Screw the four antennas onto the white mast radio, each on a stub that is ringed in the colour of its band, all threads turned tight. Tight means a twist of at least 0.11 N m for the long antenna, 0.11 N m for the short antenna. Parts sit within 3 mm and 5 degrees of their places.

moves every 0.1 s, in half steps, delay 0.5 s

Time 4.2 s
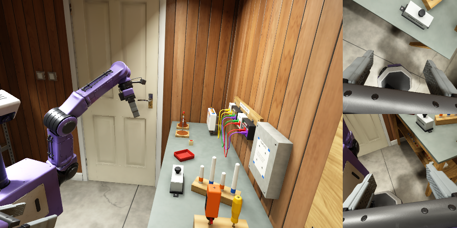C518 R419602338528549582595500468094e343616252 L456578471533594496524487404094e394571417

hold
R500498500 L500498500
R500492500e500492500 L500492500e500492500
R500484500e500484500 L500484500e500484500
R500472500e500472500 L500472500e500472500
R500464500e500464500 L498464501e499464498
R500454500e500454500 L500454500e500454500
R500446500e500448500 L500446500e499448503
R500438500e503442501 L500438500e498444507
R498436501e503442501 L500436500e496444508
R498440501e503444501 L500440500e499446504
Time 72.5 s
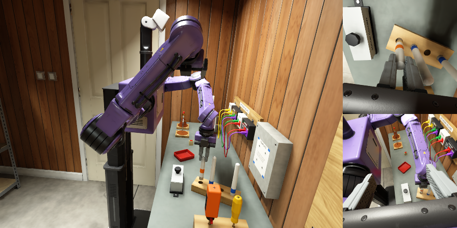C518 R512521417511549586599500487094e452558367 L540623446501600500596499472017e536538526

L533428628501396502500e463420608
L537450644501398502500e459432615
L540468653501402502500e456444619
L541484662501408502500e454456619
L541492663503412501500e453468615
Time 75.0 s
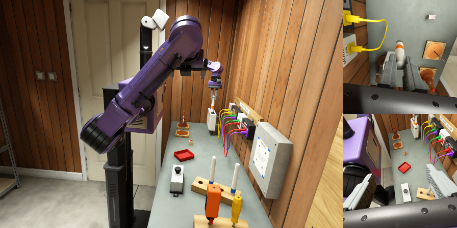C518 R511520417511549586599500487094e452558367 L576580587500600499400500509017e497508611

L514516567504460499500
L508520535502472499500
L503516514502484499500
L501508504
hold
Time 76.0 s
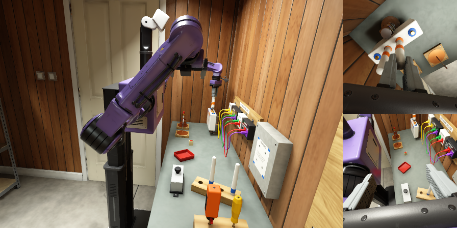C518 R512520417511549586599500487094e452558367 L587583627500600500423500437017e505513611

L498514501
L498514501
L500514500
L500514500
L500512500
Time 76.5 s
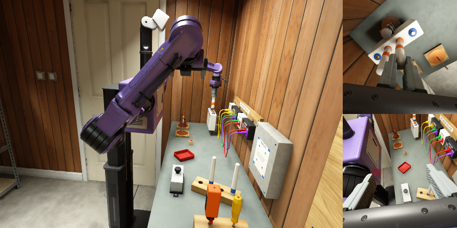C518 R511520417511549586599500487094e452558367 L587584627500600500423500437017e505513611

L500508500
L498500501
hold
hold
hold
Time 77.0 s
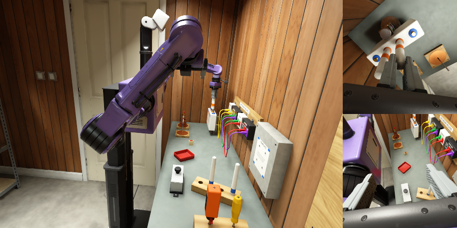C518 R512520417511549586599500487094e452558367 L587587627501600500423500437017e506514612

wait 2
L498500501501546502500
L498500501501592502500e492528526
L499500503500630500500
L499500503500640500500e488548540
L499500503500644500500
L499500503500644500500e492546532
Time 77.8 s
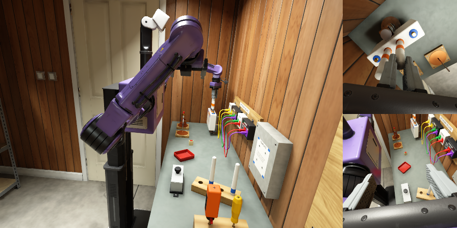C518 R512521417511549586599500487094e452558367 L587587627501600500423500437017e506514612

L499500503500644500500
L499500503500644500500e496544527
L499500503500644500500
L499500503500644500500
L499500503500644500500e499536515
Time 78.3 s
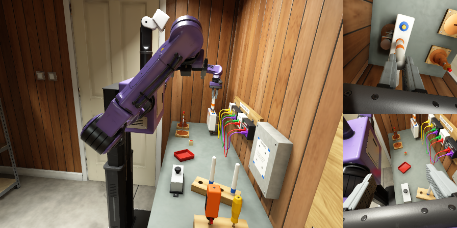C518 R512521417511549586599500487094e452558367 L587587627500600500401500514017e504521618

L499500503500644500500
L499500503500644500500
L499500503500644500500
L499500503500644500500e503526508
L499500503500644500500
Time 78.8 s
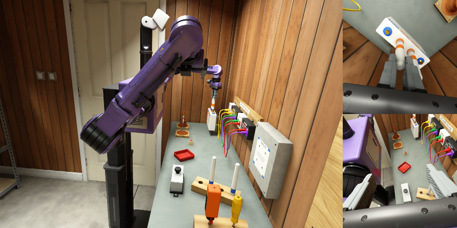C518 R512520417511549586599500487094e452558367 L587587627500600500453500588017e503530623

L499500503500644500500
L499500503500644500500
L499500503500644500500
L499500503500644500500
L499500503500644500500
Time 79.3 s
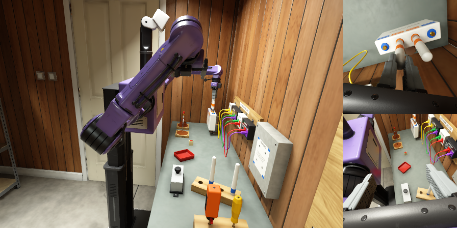C518 R512521416511549586599500487094e452558367 L587587627500600500553500585017e503536625

L499500503500644500500
L499500503500644500500
L499500503500644500500e503518503
L499500503499646498500
L499500503499644498500
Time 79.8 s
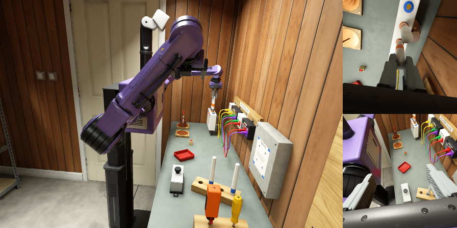C518 R512521416511549586599500487094e452558367 L587587627500600500599500487017e503539626

L499500503499644498500
L499500503499636498500
L499500503500598500500
L499500503500554500500
hold
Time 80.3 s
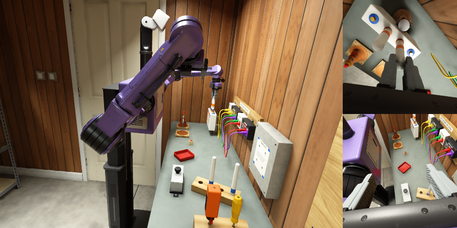C518 R512521416511549586599500487094e452558367 L587587627500600500538500408017e504542627

hold
hold
hold
L499500503500500500500
hold
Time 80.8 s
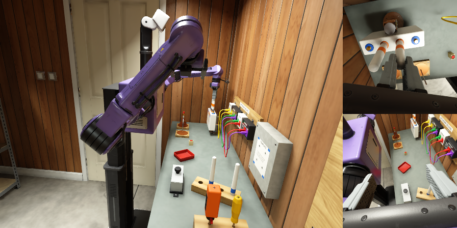C518 R512521416511549586599500487094e452558367 L587587627500600500457500410017e504544627

hold
hold
L499500503500498500512
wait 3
L501500497500482500500
L501500497500440500500
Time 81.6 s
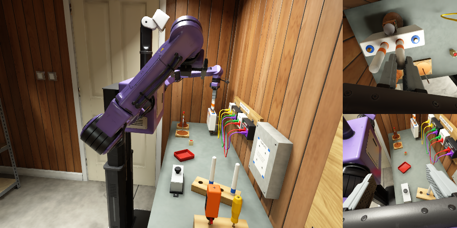C518 R512521416511549586599500487094e452558367 L587587627500600500454500411017e504544627

L499498498500396500500
L500498500500368500500
L500500500500358500500
L500500500500356500500
L500500500500356500500
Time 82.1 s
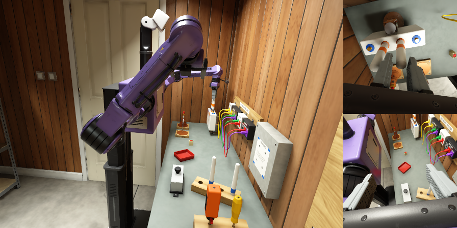C518 R512520417511549586599500487094e452558367 L587588628500600500459500409029e503544627

L499498498500356500500e497492499
L499500498500356500500
L500500500498356501500
L500500500498356501500
L500498500498356501500
